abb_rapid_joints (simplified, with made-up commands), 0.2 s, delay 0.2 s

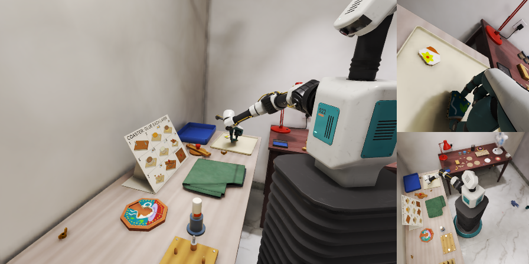R joints -31 75 57 55 -69 117, 79 -821 39, -6 0 -100, -72 -69 5, 28, tips 15 17 124, 15 76 125, 7 45 65, -10 41 58, -21 41 53. Torso joints 351. Base. Camera 524 539 588, -13 -93 -34, -99 12 4
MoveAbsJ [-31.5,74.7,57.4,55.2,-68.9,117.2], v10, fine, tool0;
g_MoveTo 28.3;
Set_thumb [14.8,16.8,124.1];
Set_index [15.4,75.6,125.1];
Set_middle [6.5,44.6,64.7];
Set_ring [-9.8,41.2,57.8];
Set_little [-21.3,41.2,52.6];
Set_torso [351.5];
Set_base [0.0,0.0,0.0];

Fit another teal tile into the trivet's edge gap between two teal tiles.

MoveAbsJ [-21.6,76.0,68.0,42.7,-86.3,121.5], v300, fine, tool0;
g_MoveTo 13.4;
Set_thumb [15.9,24.2,123.4];
Set_index [16.1,68.2,124.3];
Set_middle [6.5,44.8,64.7];
Set_ring [-9.9,41.5,57.2];
Set_little [-20.3,40.4,53.2];
